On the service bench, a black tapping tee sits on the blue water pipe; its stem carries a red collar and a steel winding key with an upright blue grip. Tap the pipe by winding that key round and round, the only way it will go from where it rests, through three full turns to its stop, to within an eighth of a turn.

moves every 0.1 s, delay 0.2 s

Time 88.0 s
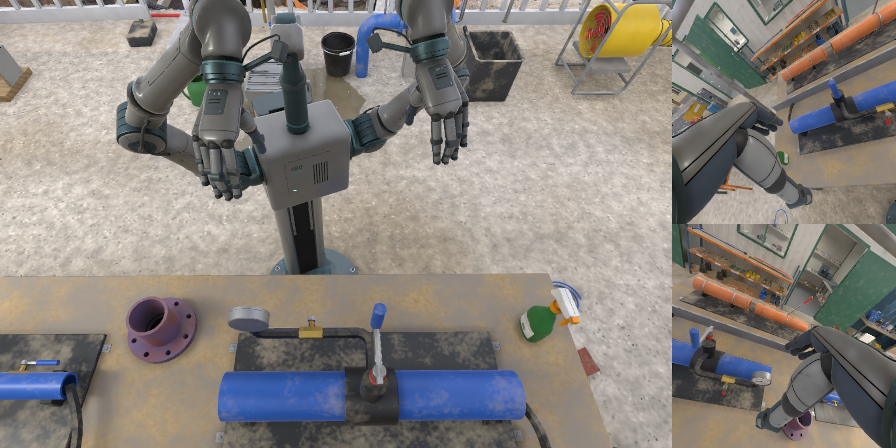C556 R464614355519598489474494404093t515490622i521603619m504605623r487605619l472601598e400629398 L541620378501600501463500593093t515510622i521397619m504395623r487394619l472398598e567634450

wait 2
Ri501500500r500493502l500498501
Ri502500500m501500500r500464501l501481507
Rm502500500r501442485l504457503
Rm502500500r503441464l509441481
Ri501500500r504464462l509453467
Rr503485473l506477474
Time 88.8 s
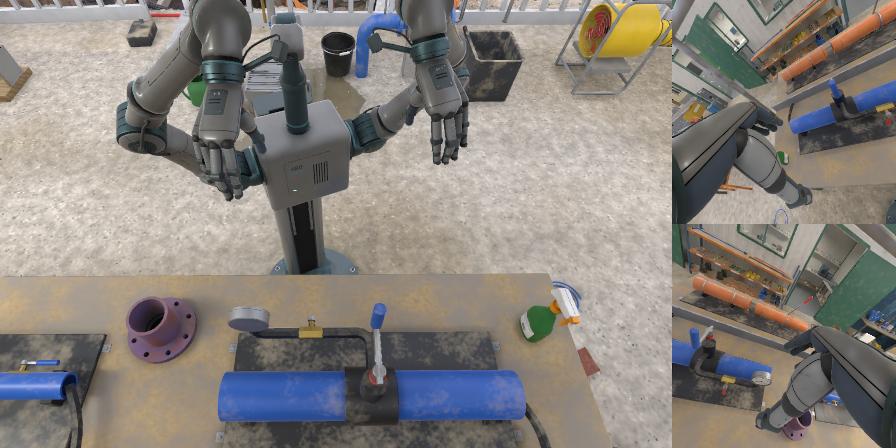C556 R464614355519598489474494404093t515490622i523603619m505605623r487568620l473580605e400629398 L541620378501600501463500593093t515510622i521397619m504395623r487394619l472398598e567634450

Rl503494488
Rt500501500i500499500m500499500r500499494l502498494
R504506496499500497500t500512500i500490503m500488500r500500497
R509516491498501492500t500512500i500490503
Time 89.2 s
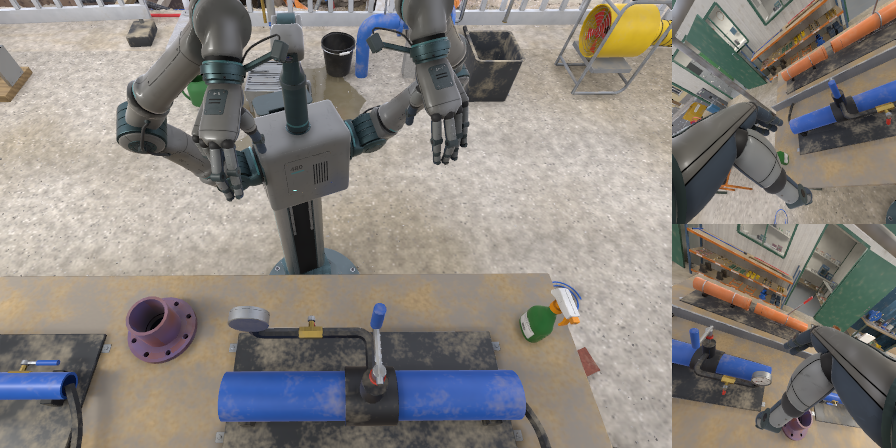C556 R464614355519598489474494404093t515490622i524603619m506605623r491532581l481533575e400629398 L541620378501600501463500593093t515510622i521397619m504395623r487394619l472398598e567634450

R514527484497502488500t500511500m500489500l501500499
R520535479496502486500t500512500i500490502m500489500
R523539477496502485500t500511500i500488501m500488500e487528469
R524539477496501485500t500509500i500488501m500489500
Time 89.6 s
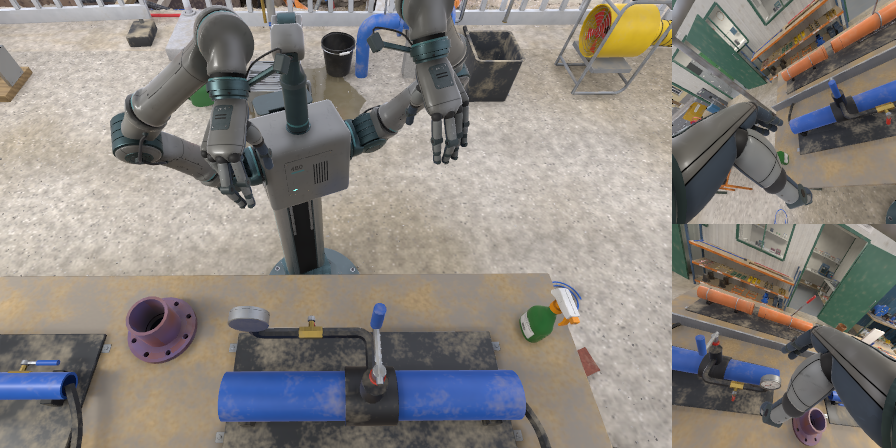C556 R468620351529595486472494404077t515502622i524594622m506593623r492532578l481532571e396634392 L541620378501600501463500593093t515510622i521397619m504395623r487394619l472398598e567634450

R525539477496501485500t500506500i500497500m500495500
R524538477496502485500t500504500i500499500m500497500
R524539477495502485500t500498500e494525482
R525539477495502485500t500500499i500499500e496525483
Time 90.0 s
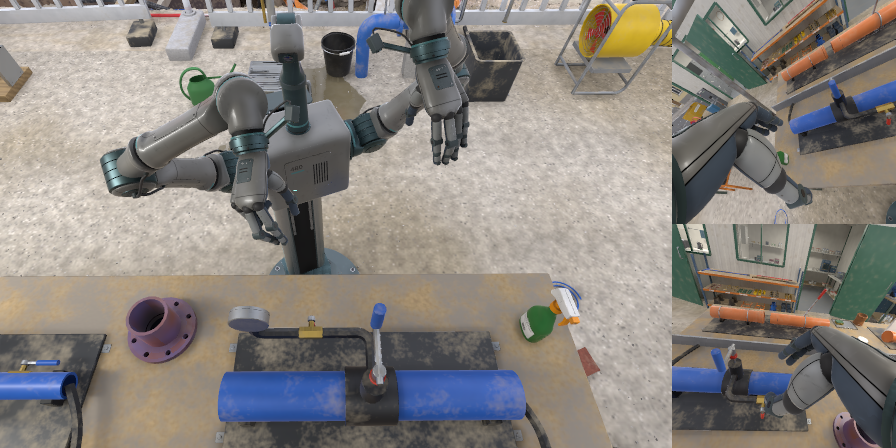C556 R480637341549585480468495405052t515514622i524581623m506580623r492532578l481532571e391646380 L541620378501600501463500593093t515510622i521397619m504395623r487394619l472398598e567634450

R527538476496502485500t500501500e499522485
R527538476496502485500t500502500i500499500e501521485
R528536477496502485500
R530536476495502485500i500503500m500499500
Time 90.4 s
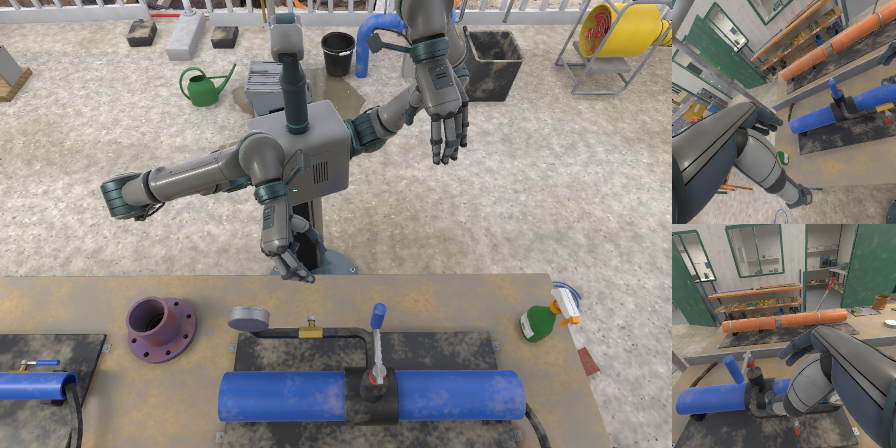C556 R492654330566570473464497407050t515515622i524581623m506579623r492532578l481532571e389657373 L541620378501600501463500593093t515510622i521397619m504395623r487394619l472398598e567634450

R528529479496502487500t500508499i499500500m500495499r500499498l501500498
R522519484497501490500t500501500i500499500m501500500r500499500l501500500
R514510490498501493500t500499500i500499500m500502500
R506503496r500500501
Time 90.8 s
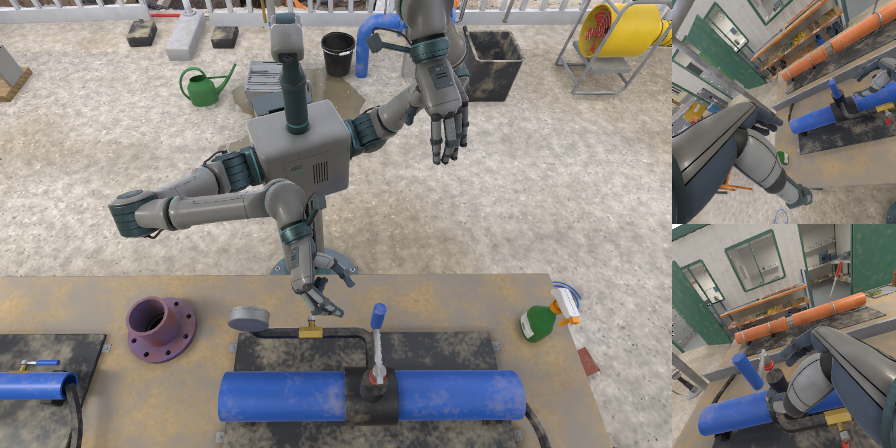C556 R505668320578553467462500408048t515517622i524582623m506577623r492531578l481532571e393663367 L541620378501600501463500593093t515510622i521397619m504395623r487394619l472398598e567634450

Ri500499500m500501500
Rt500499500
hold
Rt500506499i500501500m500497499r500500499l501500499
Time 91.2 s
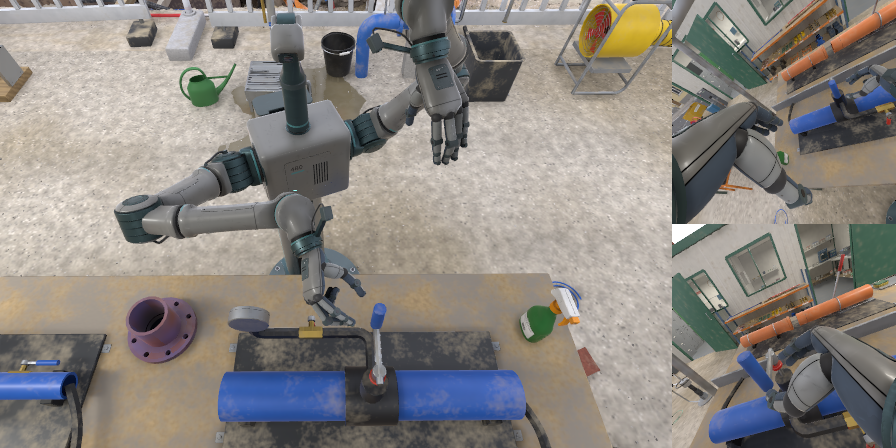C556 R509670318581548466461500408048t515517622i524581623m506579623r492531578l482532571e395664365 L541620378501600501463500593093t515510622i521397619m504395623r487394619l472398598e567634450

Rt501515497i500497500m500492498r500499496l501500497
R499500499t500498500i500499499m500501500r499500500l500501500
hold
R500500499
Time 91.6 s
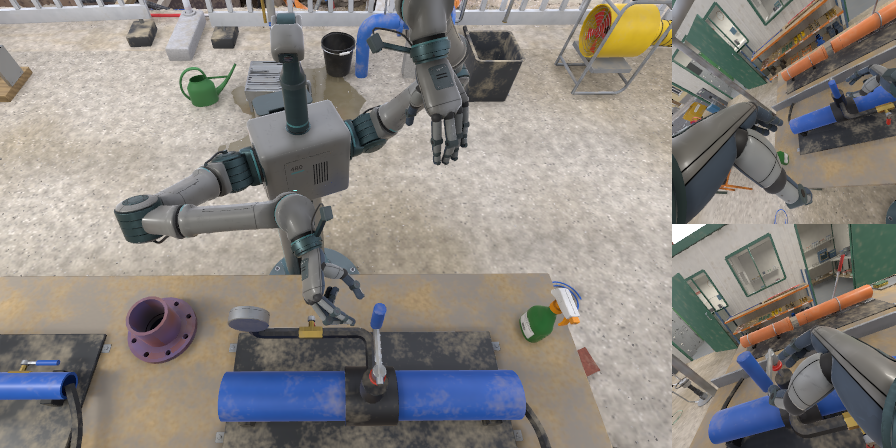C556 R509670317581548466461500408036t516525620i524579623m506574622r492531576l482532569e395664365 L541620378501600501463500593093t515510622i521397619m504395623r487394619l472398598e567634450

Rl501500501
Rt500499500
R503500499t500504500i500495500m500495500
R512500494t500505500
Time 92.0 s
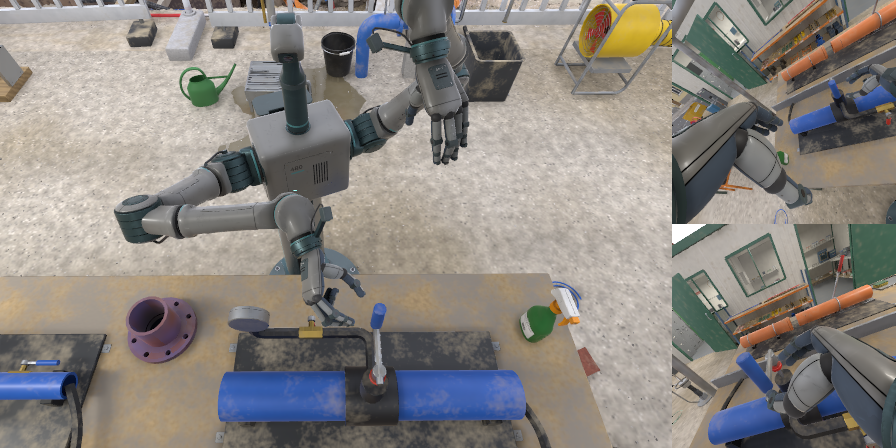C556 R509670317581548466461500408048t515516622i524579622m506579623r491531578l481532571e395664365 L541620378501600501463500593093t515510622i521397619m504395623r487394619l472398598e567634450

R522501488m500495500
R527501487i500496500m500495500e526498489
R527501488t500503500m500496500
R521500491t500503500m500495500
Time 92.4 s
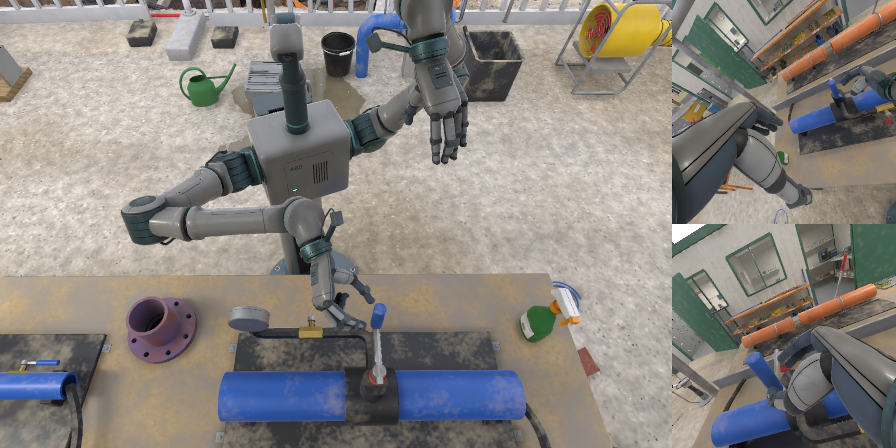C556 R515670314581548466461500408039t515520622i524574622m506574623r491531578l481532571e400663363 L541620378501600501463500593093t515510622i521397619m504395623r487394619l472398598e567634450

R514500494t500504500i500498500m500496500
R509500496t500504500m500496500
R506500497t500504500m500496500
R504500499t500504500i500498500m500496500
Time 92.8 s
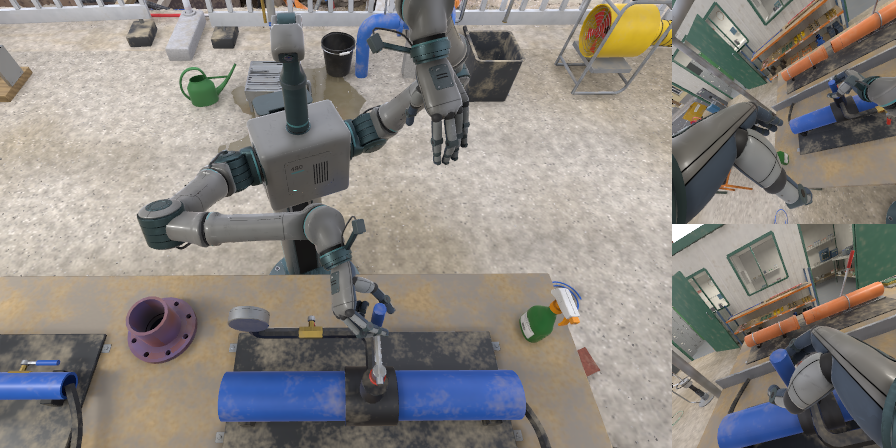C556 R524671310581548466461500408031t515524622i524571622m506568623r491531578l481532571e409662360 L541620378501600501463500593093t515510622i521397619m504395623r487394619l472398598e567634450

R503500499t500504500m500496500
R503499498t500504500m500496500
R503500498t500504500i500499500m500496500
R503500499t500504500m500495500
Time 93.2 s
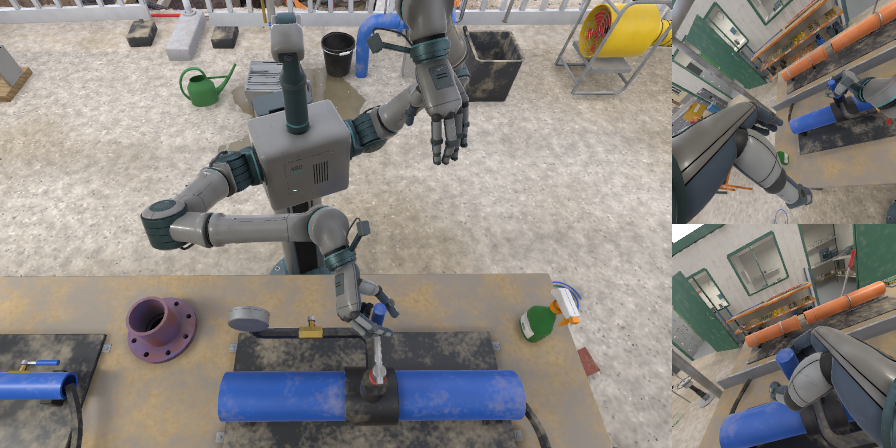C556 R526670309581548466461500408022t515529622i524569622m506563623r491531578l481532571e412662359 L541620378501600501463500593093t515510622i521397619m504395623r487394619l472398598e567634450

R503500499t500504500i500499500m500495500
Rt500504500m500495500
Rt499504500i500499500m500495500
Rt499504500i500503501m500495500
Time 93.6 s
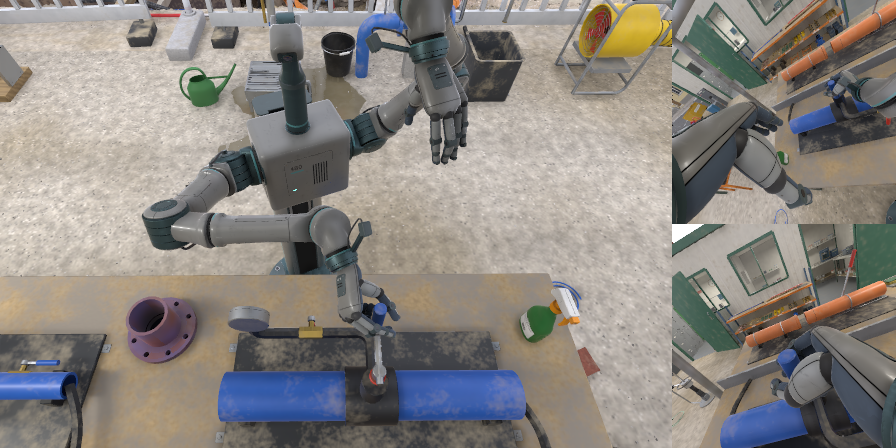C556 R526670309581548466461500408014t516533622i523568622m506557623r491531578l481532570e413661359 L540620378501600501463500593093t515510622i521397619m504395623r487394619l472398598e567634450

Rt500504500
Rt500504500i500503500
Rt500504500
Rt500504500
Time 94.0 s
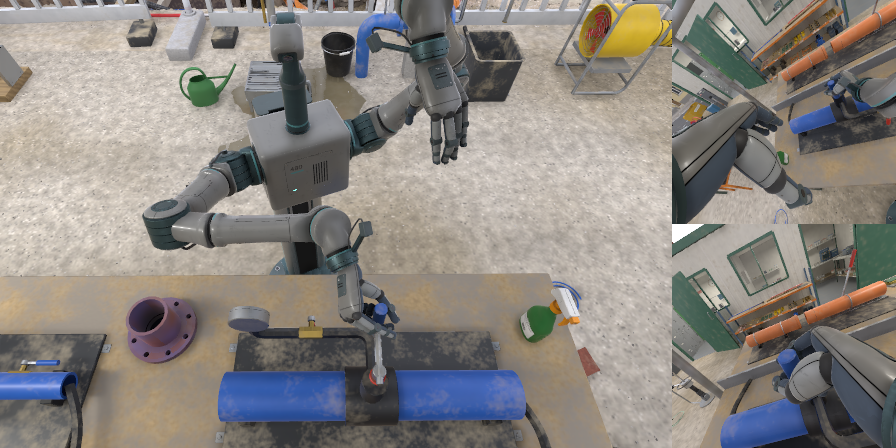C556 R526670309581548466461500408008t515538622i524571623m506551623r491531578l481532570e413661359 L541620378501600501463500593093t515510622i521397619m504395623r487394619l472398598e567634450

R506500499
R520500497499500499500t500504498i500498500m500497499r500500499l501500500
R534500491499500498500t501509495i500495499m499495497r501499496l501500497
R543501479499500498500t502513493i499493499m499492496r501499496l502499496e541504494
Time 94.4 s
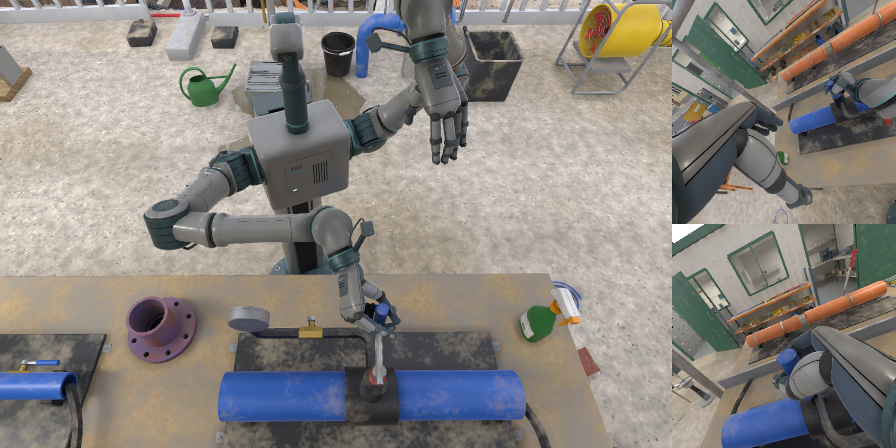C556 R528670309581548466461500408006t515541622i524571623m506551623r491531577l481532570e414661359 L540619378501600501463500593093t515510622i521397619m504395623r487394619l472398598e567634450

R543501467499500497500t501507497i500497500m499496498r500499496l502500496e544508495
R534501455499500497500i500499500m500496498r500499496l502500496e540511497
R521501448498500496500r500499496l502500496e533514497
R506501445t499503499i500501500m500498499r500499496l501500496
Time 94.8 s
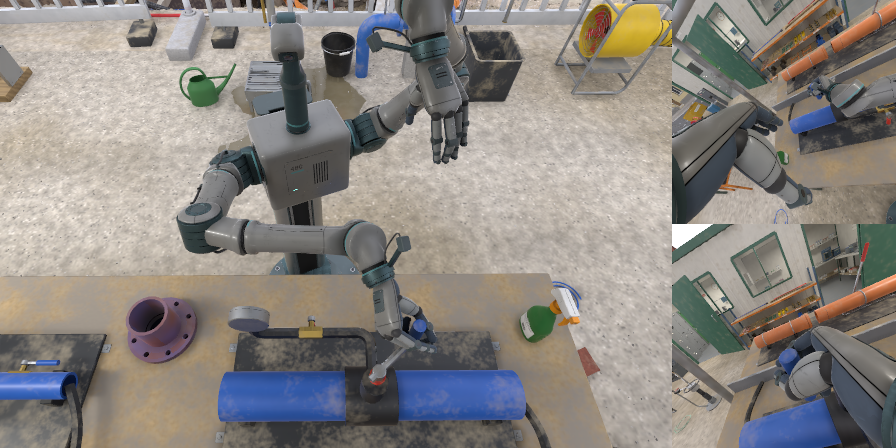C556 R546670299583544465461500408000t517546619i523566622m506549622r492529571l482531565e430662357 L541620378501600501463500593093t515510622i521397619m504395623r487394619l472398598e567634450

R492500445499500497500t499507497i500499500m499496498r500500496l501500496
R477500447t499509496i500498500
R463500454499501498500t499510496m500496498r499501498l501500498
R450501466e470507493
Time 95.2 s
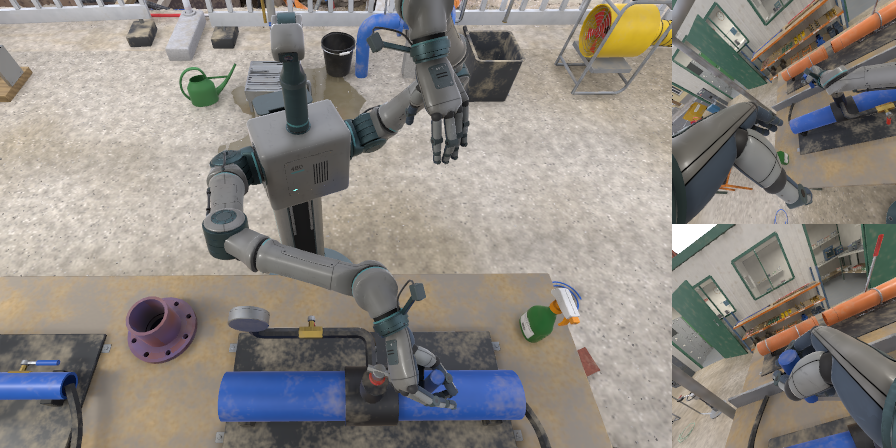C556 R548670276584541465461500408000t518545620i523565622m506548621r492528564l482531559e442667356 L541620378501600501463500593093t515510622i521397619m504395623r487394619l472398598e567634450

R443500479500500500500i500499499m500497498e456506494
R441499496501500501500t498504499i500501500m500499500r500500499l501500499e446502498
R442499512501500502500t497502499
R449499527501500503500t497497501i500504501m500502501l501500501
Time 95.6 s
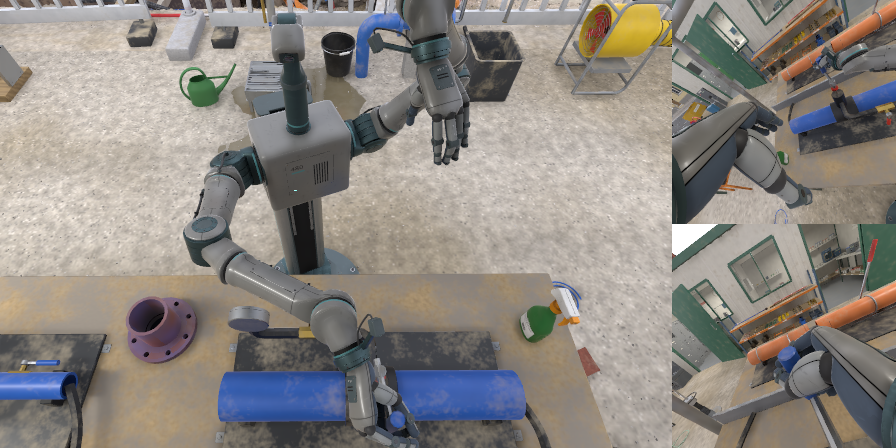C556 R528670264584540464461500408000t519548619i523563622m506546620r492529563l482531557e431670354 L541620378501600501463500593093t515510622i521397619m504395623r487394619l472398598e567634450

R458499540502500503500t498503498i500501500m499497498r499501502l501500503
R471499550502499503500t499507496i500497499m499493496r499501501
R486499556502499503500t499506497m499490495l501500501e467498514
R501498558501500503500t499506498m499493497r500500498l501500499e482497509
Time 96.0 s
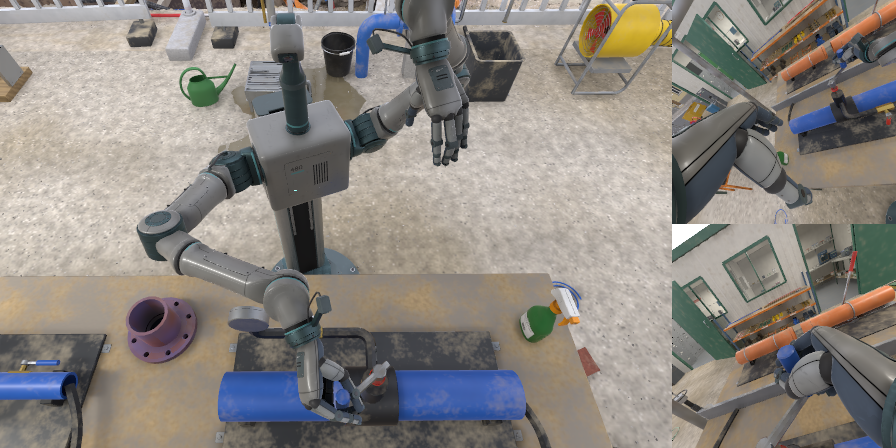C556 R507670276582544464460500408000t518548619i523566622m506550622r492529564l482531558e407669358 L541620377501600501463499593093t515510622i521397619m504395623r487394619l472398598e567634450

R516498555501500502500t498505498e497493504
R531499549e514487499
R544500540e529485494
R554500526e542485491
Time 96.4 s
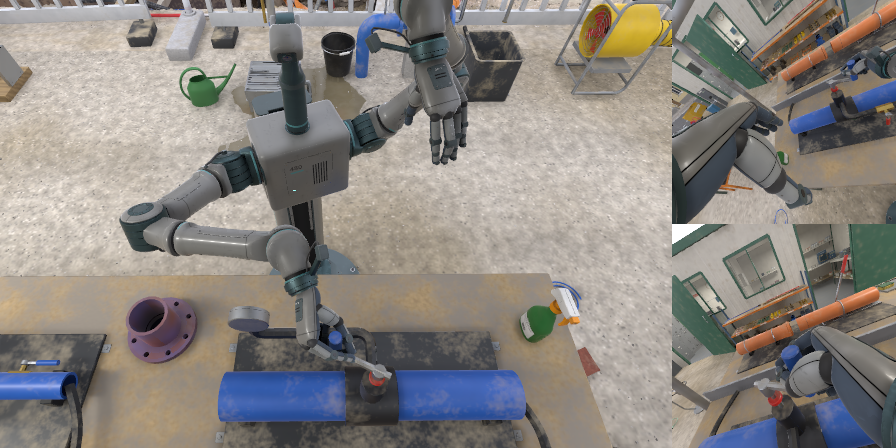C556 R509670299581547465460500408000t518551618i523563621m506549622r492529563l482531557e398667362 L540620378501600501463500593093t515510622i521397619m504395623r487394619l472398598e567634450

R559500510e550488491
R558500493499500498500m500497498
R554500478499500497500t499505497m500498499
R544501464499500496500t499505497m500497498
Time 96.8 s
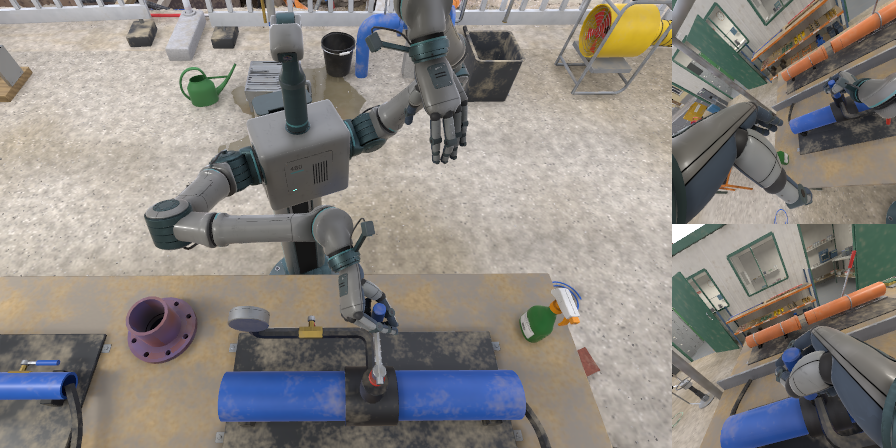C556 R530670309581548465460500408000t518551618i523563621m505546621r492529563l482531557e414661359 L540619378501600501463500593093t515510622i521397619m504395623r487394619l472398598e567634450

R533501455499499496500t499505498e538512496
R520501447498500496500e531516496
R506501443498500496500e523515497
R490501443499500497500t498507497m500499500e511512498
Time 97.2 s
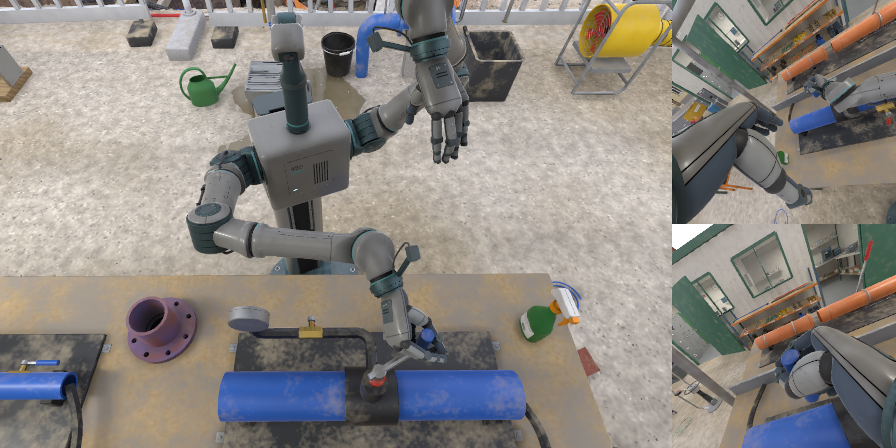C556 R549670293583543465461500408000t519549619i523563621m505544620r492529562l482531557e435663357 L541619378501600500463500593093t515510622i521397619m504395623r487394619l472398598e567634450

R475501445499500497500e500512496
R462501454e485510494
R450501464e469506494
R444501479500500500500t498506497m500498499e456503495
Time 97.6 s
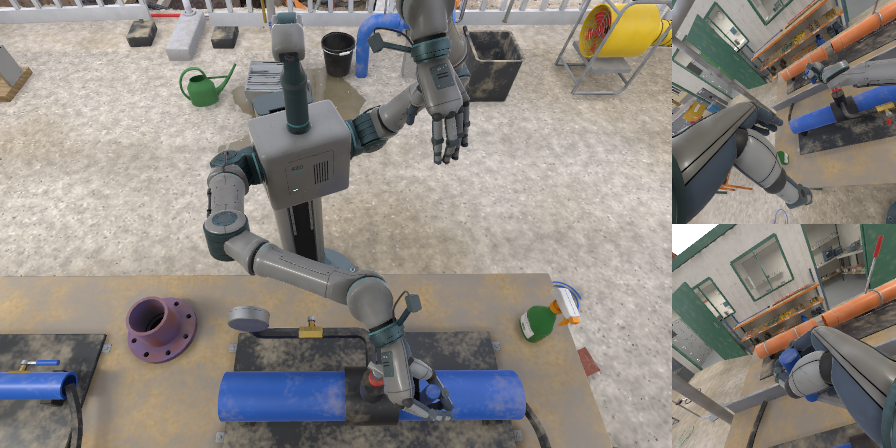C556 R544669271584540464461500408000t519548619i523563621m505544620r492529562l482531557e442668356 L541620378501600501463500593093t515510622i521397619m504395623r487394619l472398598e567634450

R441500495501500501500e446501499
R442499512501500501500e440500504
R448499527501499502500e440499509
R458499540501499503500t498504498m499496497e445499513
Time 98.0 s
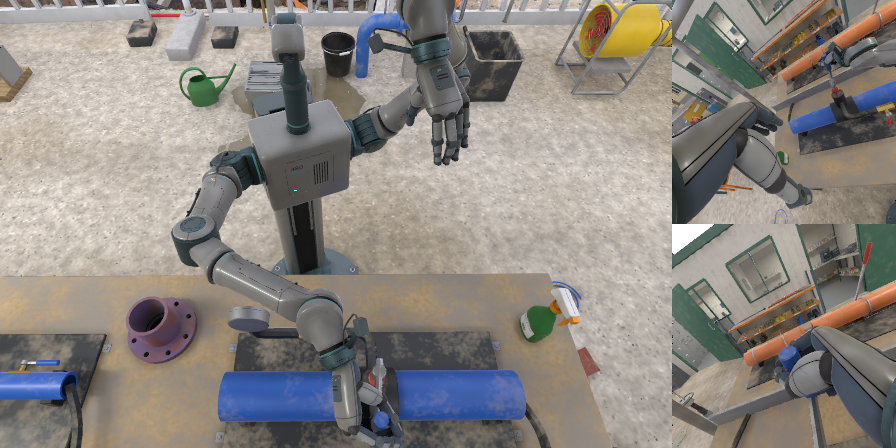C556 R522670265584541464460500408000t519549619i523563621m506545620r492529563l482531557e425670354 L541620378500600501463500593093t515510622i521397619m504395623r487394619l472398598e567634450

R471499550502500503500e456499515
R487499555502500503500m499495497e469497514
R502499556502499503500e483494510
R517499554501499503500t499502499m500494497e498490504
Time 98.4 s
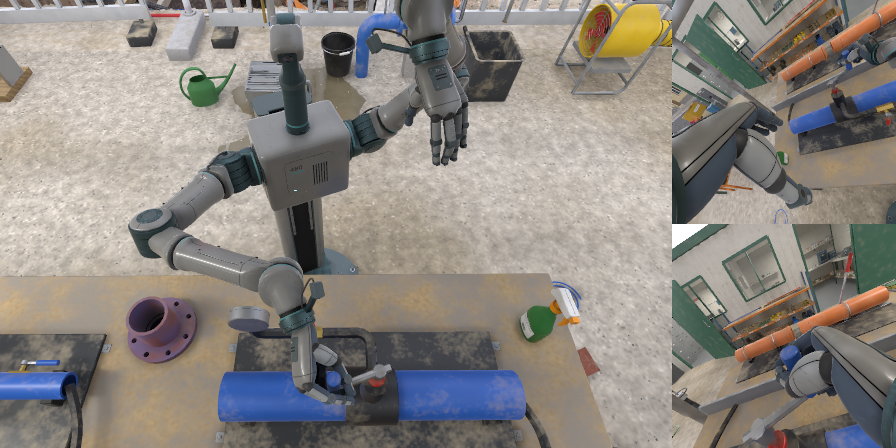C556 R505670282582545464460500408000t518551618i523563621m505547621r492529563l482531557e402669359 L540620378501600501463500593093t515510622i521397619m504395623r487394619l472398598e567634450

R531500549e514486499
R544500539e530485494
R553500527e542485491
R558499510500500499500e550488491
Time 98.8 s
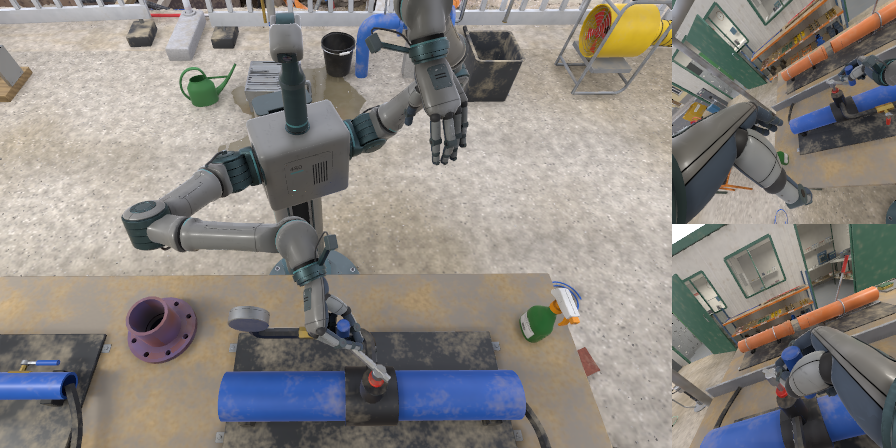C556 R513670304580548465460499408000t519551618i523563621m506546620r492529563l482531557e400665362 L540620378501600501463500593093t515510622i521397619m504395623r487394619l472398598e567634450

R559500494500500497500e554494492
R554501478499500497500m499498499e550501494
R545501465499500497500e547507495
R533501455499500496500t498506497m500499500e538511497
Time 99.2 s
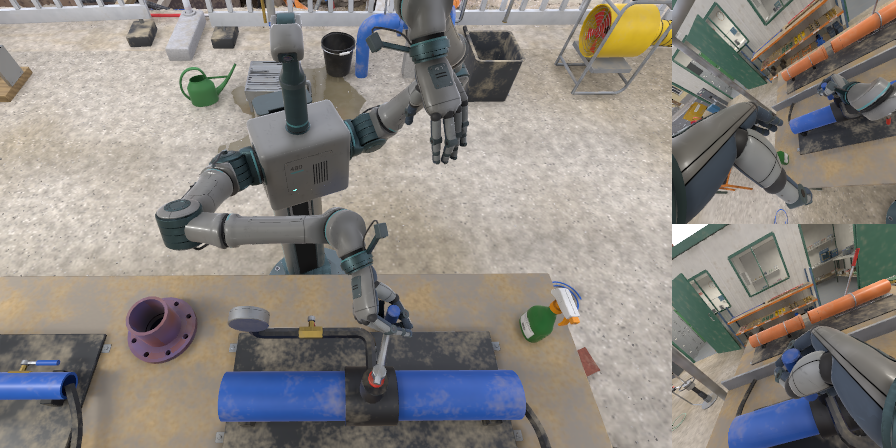C556 R536670307581546465460500408000t519549619i523563621m506544619r492529563l482531557e420661358 L541619378501600501463500593093t515510622i521397619m504395623r487394619l472398598e567634450

R520501447498499496500e529513498
R505501443498500496500e521514498
R490501443e512514497
R475501447499500498500
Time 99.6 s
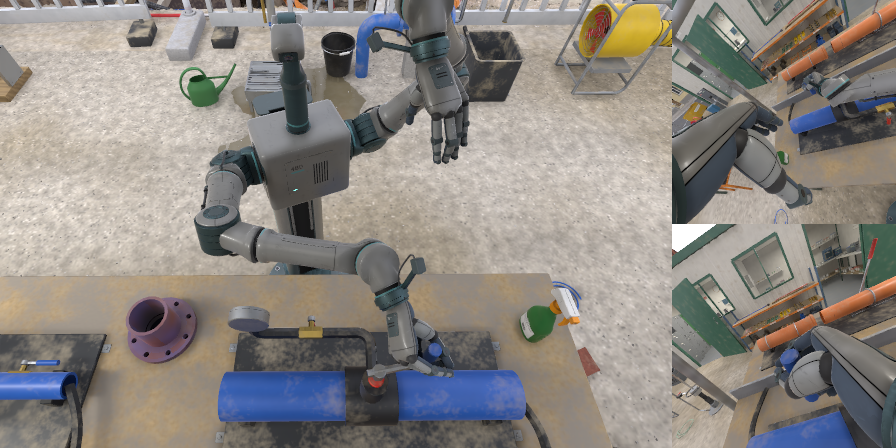C556 R550669287583542464461500408000t519549619i523563621m506543620r492529562l482530557e438664357 L541620378501600501463500593093t515510622i521397619m504395623r487394619l472398598e567634450

R462501454
R450501466
R444501480e456505494
R440500496501500500500e445503498
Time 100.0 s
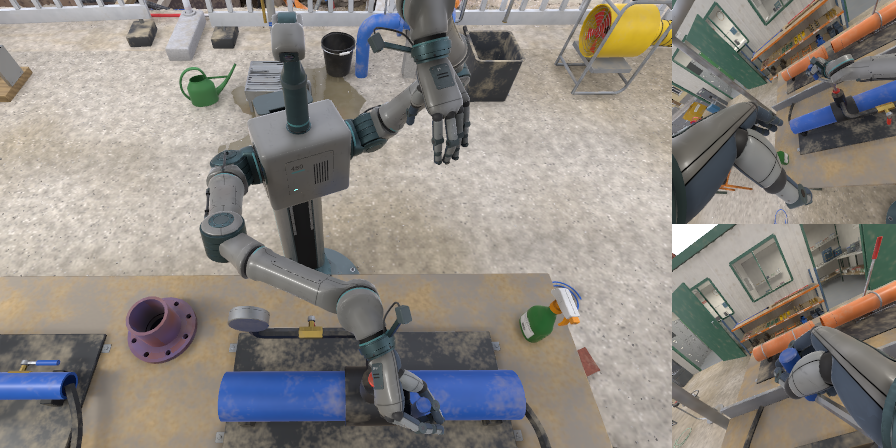C556 R539669267584540464461500408000t519549619i523563621m506543620r492529563l482531557e440669356 L541620378501600501463500593093t515510622i521397619m504395623r487394619l472398598e567634450

R442499512501500502500t498505498e440500504
R449498528501499503500m499498498e440499510
R459498541501499503500e445499514
R471499550502500503500m499495497e455499515
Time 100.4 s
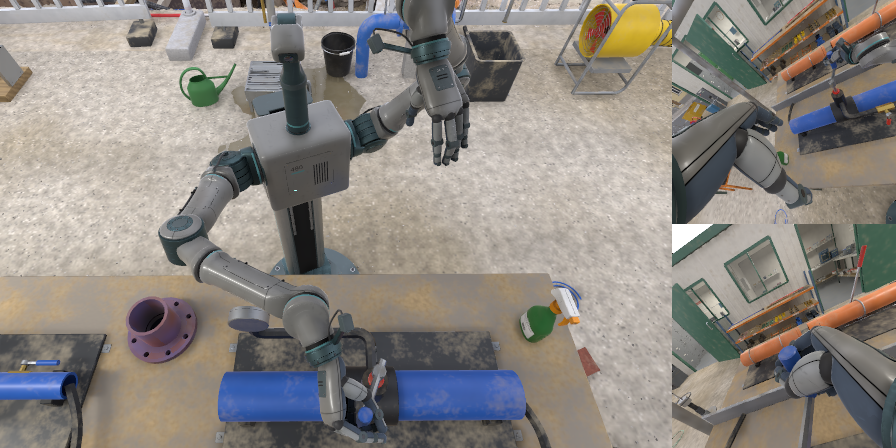C556 R516670267583542464460500408000t519550618i523563621m506545621r492529563l482531557e418669355 L541620378501600501463499593093t515510622i521397619m504395623r487394619l472398598e567634450

R486499555502500503500t498502499
R502499557501499503500
R517500555501499502500
R532500549
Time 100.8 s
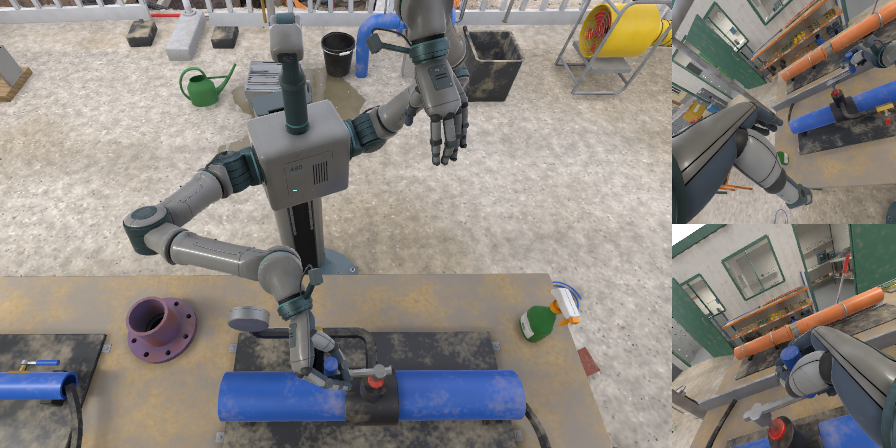C556 R505670288581546464460500408000t519551618i523563621m506546620r492529563l482531557e399669361 L540620378501600501463499593093t515510622i521397619m504395623r487394619l472398598e567634450

R541499538e528487494
R544499525e534489492
R540500513e533491493
R530500505
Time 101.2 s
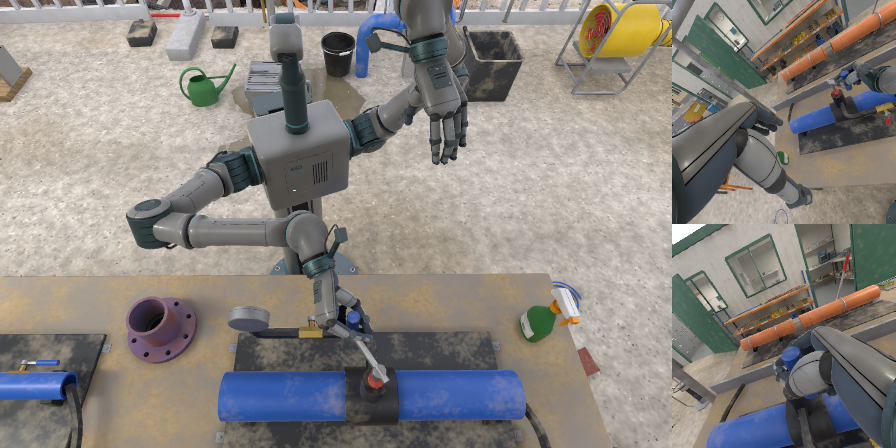C556 R517670307581548465460500408000t519551618i523563621m506545620r492529563l482531557e403664361 L540620378501600501463500593093t515510622i521397619m504395623r487394619l472398598e567634450

R520500501
R511500500
Rt499503499
hold
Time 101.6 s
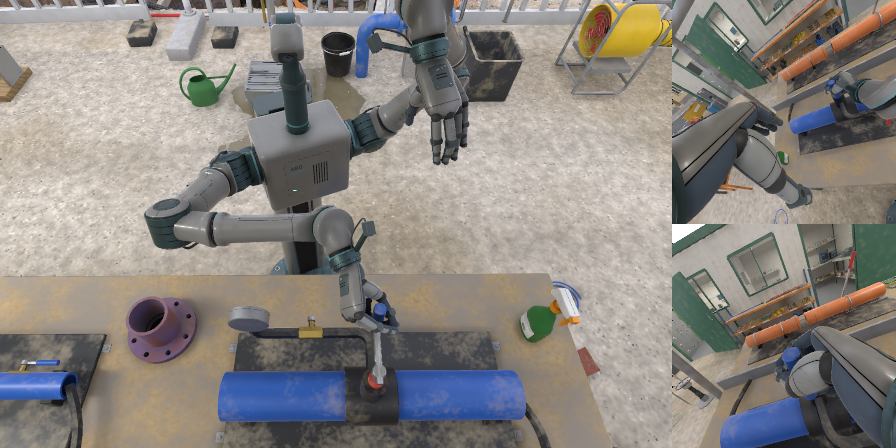C556 R527670309580548465460500408000t519550618i523563621m506544620r492529563l482531557e414661359 L540620378501600501463500593093t515510622i521397619m504395623r487394619l472398598e567634450

hold
R504500500t499502499m500497498l501500500
R503500499t500501500m500499500l501500500
R502499499t500498500i500502500m500502500l500500501
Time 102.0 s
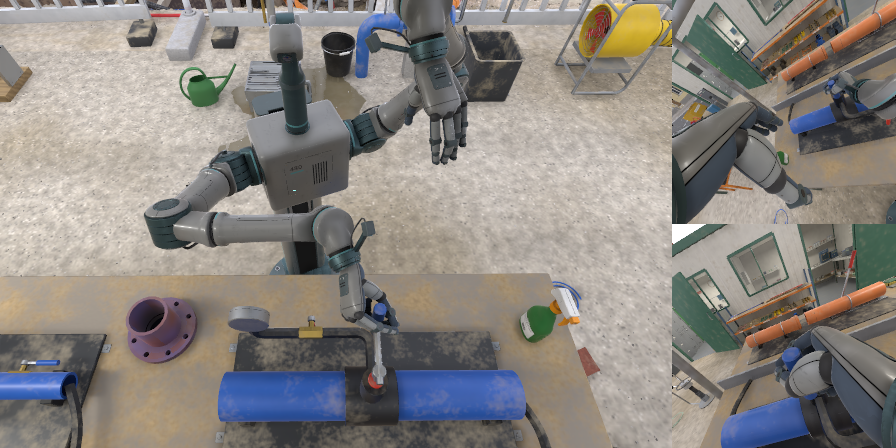C556 R527670309581548465461500408000t519550618i523563621m506544620r492529563l482531557e414661359 L540620378501600501463500593093t515510622i521397619m504395623r487394619l472398598e567634450

R501497499t499496500i500504500m500503500l500500501
R500493499t499489501i500508501m500508500r500500502l500500502
R500488499t497472503i500519502m501532502r500500504l501500506
R500481500t497469504i500522501m501529503r499501511l501500504
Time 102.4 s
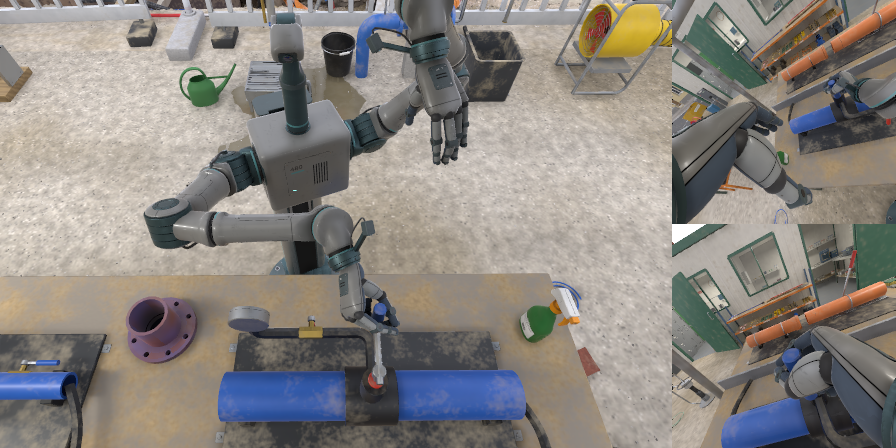C556 R527669309581548465461500408000t519548618i523566621m506546619r492529563l482530557e414660359 L541620378501600501463500593093t515510622i521397619m504395623r487394619l472398598e567634450

R499473501t497477502i500515500m500523501r499502509l501501508
R495468505501500502500i500504500r499501507e501490505
R490467510502500505500i500496500m499505500r499502507l500502507e499488507
R480469516503500506500t499498500i500493500r500501504e491487510
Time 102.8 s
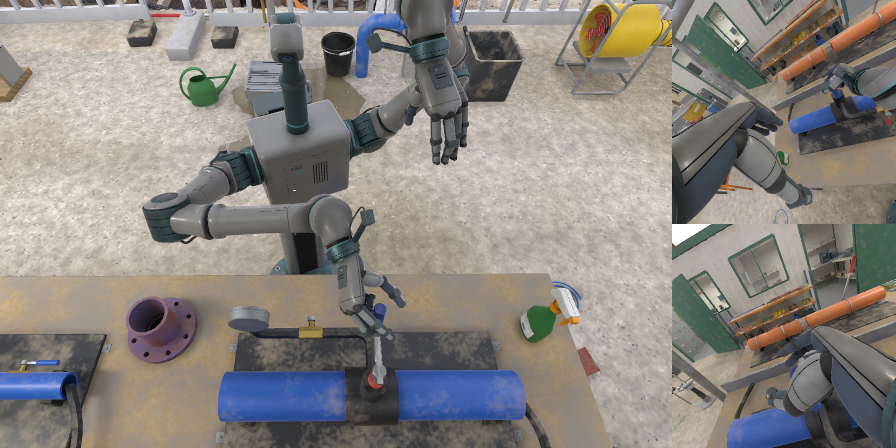C556 R526660309581548465461500408051t516517622i523588623m507578622r492530573l482531565e414657361 L540620378501600501463500593093t515510622i521397619m504395623r487394619l472398598e567634450

R472473522503500506500e484488513
R466478527503500507500t500499500l500501502e479490514
R465484528503500507500e477492514
R472489524503500507500l500500501e481494512
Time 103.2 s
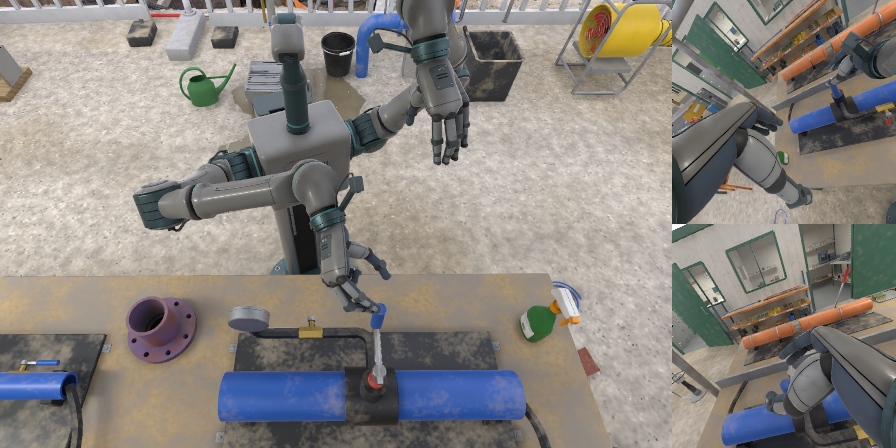C556 R517647317576556467461500408052t515514622i523581623m506581622r491532579l482532570e410652365 L541620378501600501463500593093t515510622i521397619m504395623r487394619l472398598e567634450

R481494517503500506500
R490498508502500504500
hold
hold
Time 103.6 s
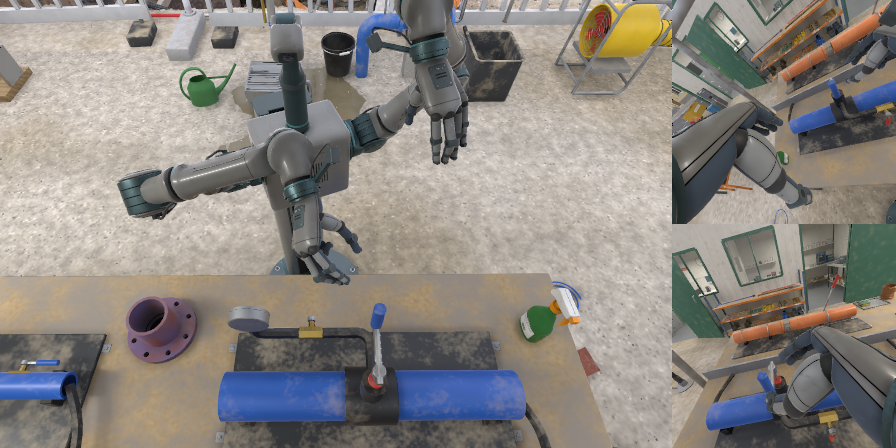C556 R505643327571564470461500408052t515514622i523581623m506581622r491532579l482532570e402649370 L541620378501600501463500593093t515510622i521397619m504395623r487394619l472398598e567634450

R500500500
hold
hold
hold
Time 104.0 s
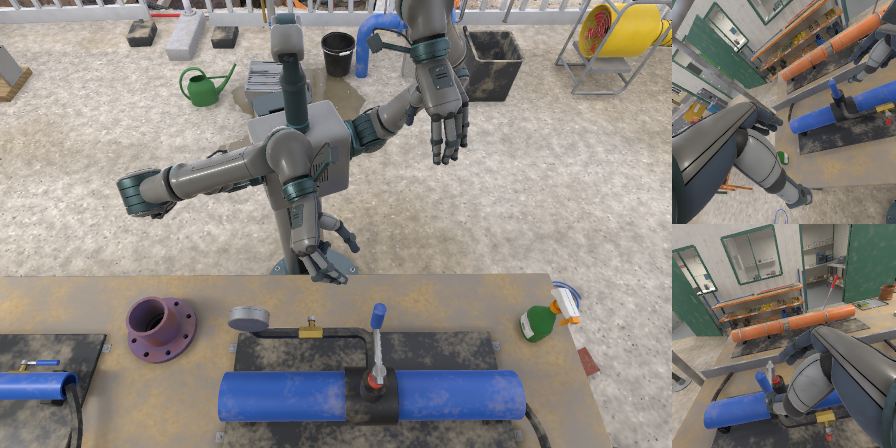C556 R505644327570565470461500408052t515514622i523581623m506581622r491532579l482532570e402649371 L541620378501600501463500593093t515510622i521397619m504395623r487394619l472398598e567634450

hold
hold
hold
hold
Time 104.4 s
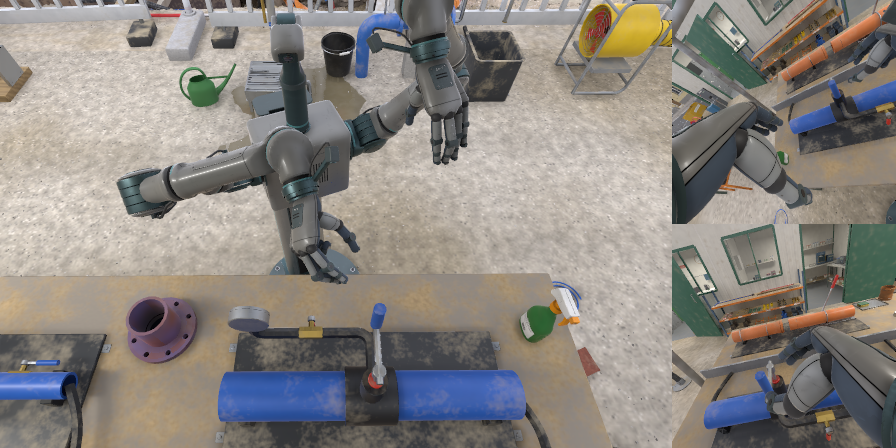C556 R505644327570565470461500408052t515514622i523581623m506581622r491532579l482532570e402649371 L541620378501600501463500593093t515510622i521397619m504395623r487394619l472398598e567634450

hold
hold
hold
hold
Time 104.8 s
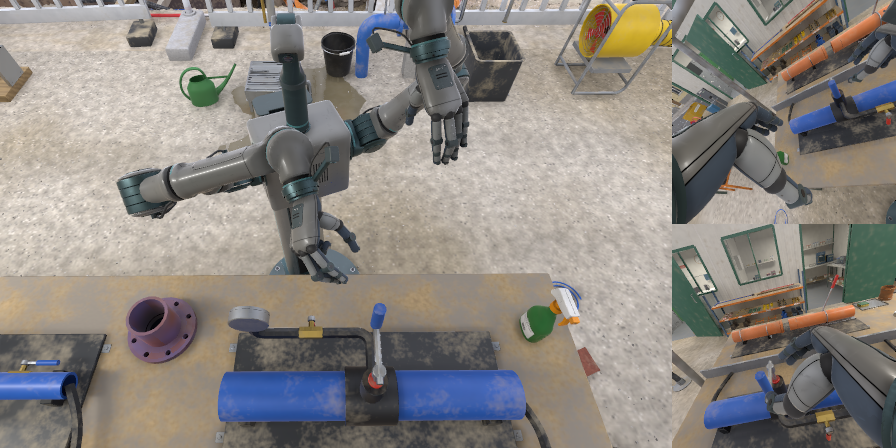C556 R505644327570565470461500408052t515514622i523581623m506581622r491532579l482532570e402649371 L541620378501600501463500593093t515510622i521397619m504395623r487394619l472398598e567634450

done
